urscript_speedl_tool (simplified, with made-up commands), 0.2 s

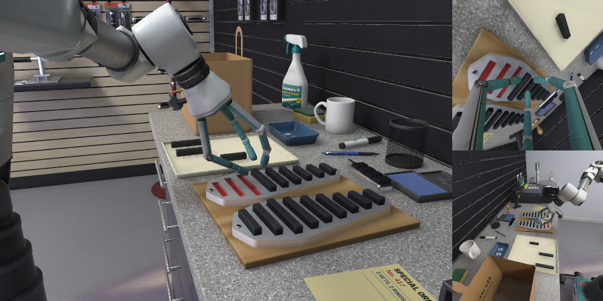R 49 265 689, 50 84 22, 73 -54 40, 32, tips 0 -24 199, 19 11 200, -19 11 200. Base. Camera 323, 0 33 94, 100 1 0

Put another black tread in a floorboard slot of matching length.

speedl(in_tool([0.228, 0.020, -0.003, 0.35, 0.32, -0.99]), a=5)
rq_move(210)
set_thumb([0.000, 0.000, 0.000])
set_index([0.000, 0.000, 0.000])
set_middle([0.000, 0.000, 0.000])
set_base([0.000, 0.000, 0.00])
